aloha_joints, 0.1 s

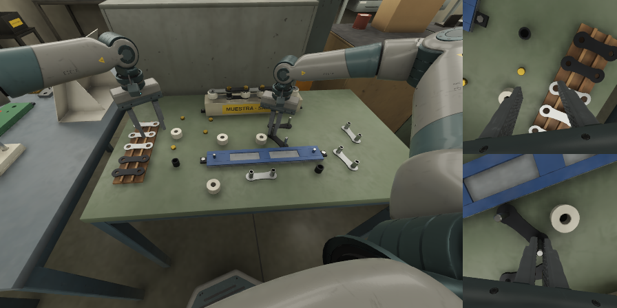R joints 107 56 -121 99 -83 72 -95, 599 -397 24, 0 0 -100, 70 71 0, 10. L joints 99 17 -99 79 -80 86 -105, 683 59 109, 0 0 -100, -26 97 0, 63. Torso joints 671. Camera 129 -30 533, 61 -23 -75, -36 -93 0
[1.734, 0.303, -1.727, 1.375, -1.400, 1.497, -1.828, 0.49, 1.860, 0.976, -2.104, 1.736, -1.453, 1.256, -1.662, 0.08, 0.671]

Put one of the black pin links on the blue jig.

[1.735, 0.304, -1.727, 1.377, -1.400, 1.497, -1.827, 0.49, 1.908, 0.982, -2.088, 1.743, -1.421, 1.309, -1.689, 0.00, 0.671]
